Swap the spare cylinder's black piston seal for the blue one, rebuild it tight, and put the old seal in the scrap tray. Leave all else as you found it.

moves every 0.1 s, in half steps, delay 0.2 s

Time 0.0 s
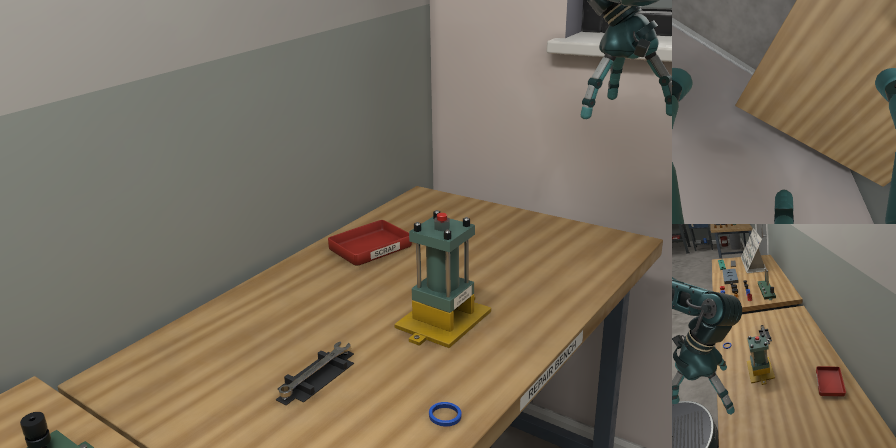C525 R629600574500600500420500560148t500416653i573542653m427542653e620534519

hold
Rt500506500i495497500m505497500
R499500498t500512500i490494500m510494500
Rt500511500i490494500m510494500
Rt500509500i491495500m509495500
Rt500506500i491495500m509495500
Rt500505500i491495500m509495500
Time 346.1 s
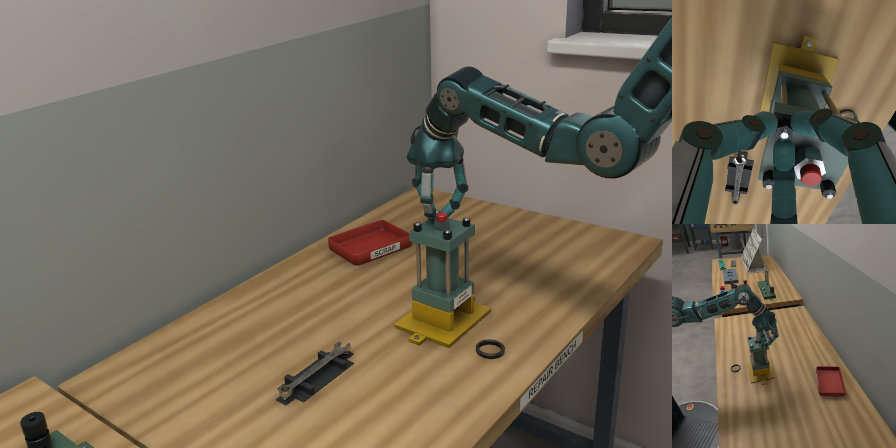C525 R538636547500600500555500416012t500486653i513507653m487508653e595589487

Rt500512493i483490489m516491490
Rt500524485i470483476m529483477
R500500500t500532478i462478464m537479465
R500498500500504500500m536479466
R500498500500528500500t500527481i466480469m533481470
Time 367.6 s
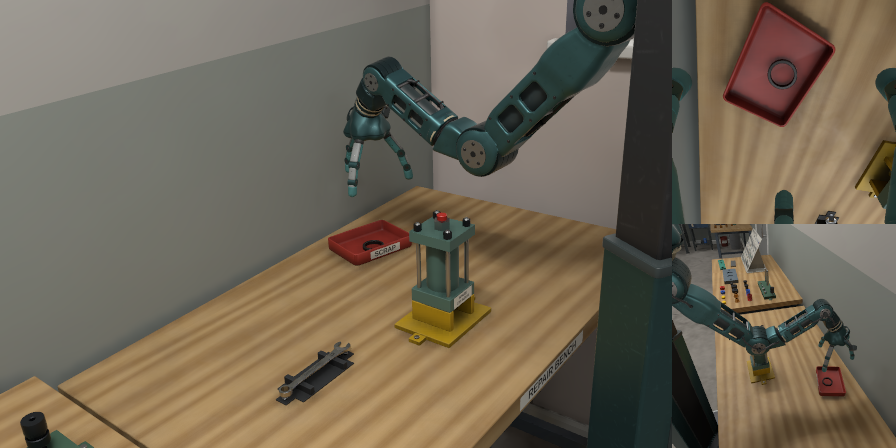C525 R510643616500600500553500415148t500415653i573542653m427542653e563612558

done
